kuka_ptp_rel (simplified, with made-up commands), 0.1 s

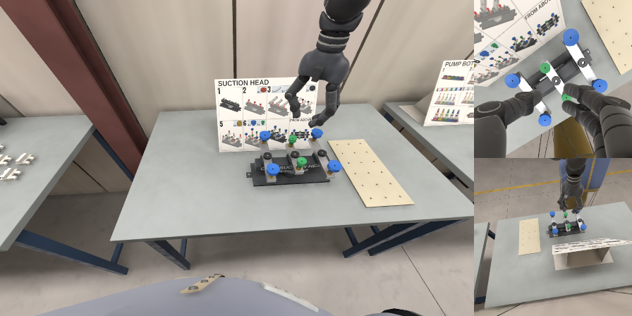R joints 136 34 -113 125 -72 32 -66, 595 -128 270, 1 -1 -100, -44 -90 0, 31, tips 0 -28 176, 15 26 178, -15 26 178. Torso joints 616. Base. Camera 132 7 579, 65 11 -75, 16 -99 0

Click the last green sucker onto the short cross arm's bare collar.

PTP_REL {A1 0.08, A2 0.02, A3 0.02, A4 0.08, A5 0.02, A6 0.09, A7 0.06}
GRIP(31.5)
